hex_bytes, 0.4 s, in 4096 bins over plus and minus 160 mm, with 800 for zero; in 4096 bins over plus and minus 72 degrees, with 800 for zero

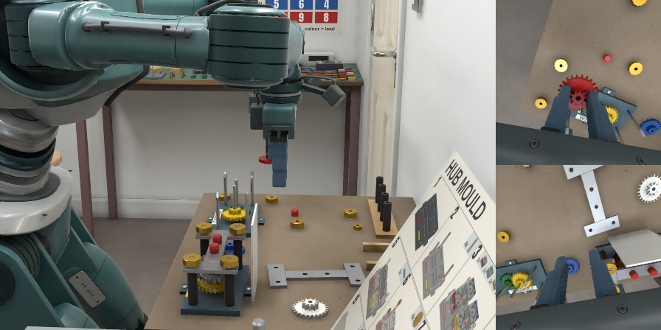R 48 335 1074, 0 100 0, -8 0 -100, 28. L 45 367 1340, 1 100 0, 11 0 -99, 22. Base. Camera 485, 0 28 96, 100 1 0

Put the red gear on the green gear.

800800800800800800BF751E9FA7CC801800962FFF800800800
